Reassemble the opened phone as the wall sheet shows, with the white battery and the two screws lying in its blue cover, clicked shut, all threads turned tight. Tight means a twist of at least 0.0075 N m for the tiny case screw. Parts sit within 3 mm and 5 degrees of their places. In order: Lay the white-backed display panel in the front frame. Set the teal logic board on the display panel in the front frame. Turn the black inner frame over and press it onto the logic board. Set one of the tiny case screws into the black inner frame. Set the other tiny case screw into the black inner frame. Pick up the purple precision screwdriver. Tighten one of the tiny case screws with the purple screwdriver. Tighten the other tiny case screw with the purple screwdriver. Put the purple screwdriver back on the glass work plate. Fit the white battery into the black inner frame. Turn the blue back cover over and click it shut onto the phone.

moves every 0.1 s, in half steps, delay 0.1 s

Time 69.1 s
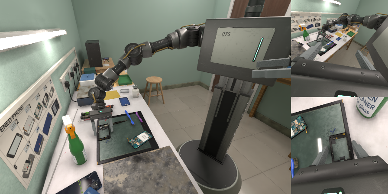C529 R445632387520580444406500467075e484542455 L584533353428526564566497575110e683552294

hold
hold
R502500501500500500497
hold
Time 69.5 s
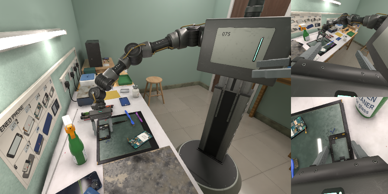C529 R444632387519580443405500468072e484542455 L584533353428526564566497575110e683552294

R500500500500500500497
hold
R500500500500500500497
hold
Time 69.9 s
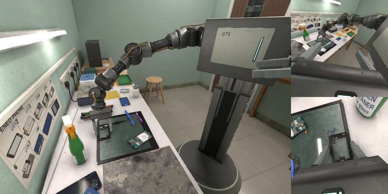C529 R444632387519580443405500468066e484541455 L584533353428526564566497575110e683552294

R500500500500498500497
hold
R500500500500500500500
hold
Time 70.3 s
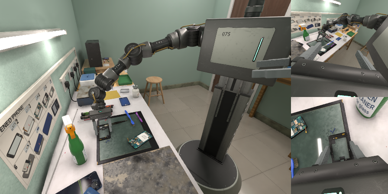C529 R444632387520580444406500467063e484542455 L584533353428526564566497575110e683552294

hold
R493500496
R485500495
R481498494
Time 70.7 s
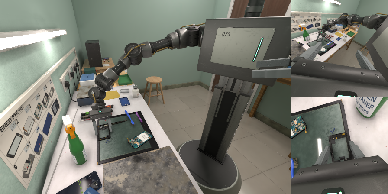C529 R444632387520580443405500467063e484542454 L584533353428526564566497575110e683552294

R483490496
R494466500
R505440512497500500500
R520418535493500499500
